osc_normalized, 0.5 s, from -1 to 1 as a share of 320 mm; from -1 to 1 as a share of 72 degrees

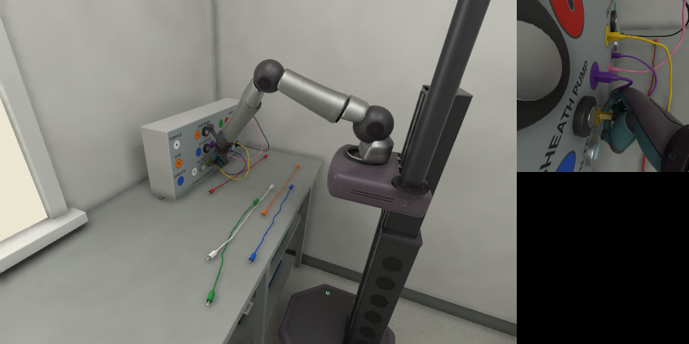R 729 -99 905, 64 18 -75, -7 -96 -29, 0, tips 9 39 104, 18 60 109, 7 45 62, -10 43 55, -23 42 50. Base. Camera 74 862 1455, 34 -82 -45, -92 -40 4

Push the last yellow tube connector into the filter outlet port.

[-0.052, -0.004, -0.008, 0.003, 0.003, -0.002, 1.00, -0.015, -0.085, 0.062, -0.021, 0.091, 0.068, 0.000, -0.003, 0.023, 0.000, -0.004, 0.021, 0.001, -0.007, 0.019, 0.001, 0.000, 0.000]
